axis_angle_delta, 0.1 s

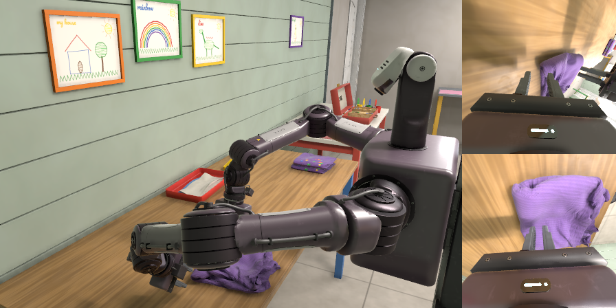R 532 -22 858, 1 20 -98, -100 0 -1, 14. L 553 183 833, 1 -69 -72, 4 -72 69, 34. Base. Camera -22 885 1486, 49 -81 -31, -86 -52 0

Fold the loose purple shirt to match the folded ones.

right position: 0.3 0.1 -0.2; rotation: 0.84 0.43 -0.34 0.3
left position: 0.4 0.1 -0.2; rotation: -0.45 -0.59 -0.66 2.1
base: 0.0 0.0 0.0
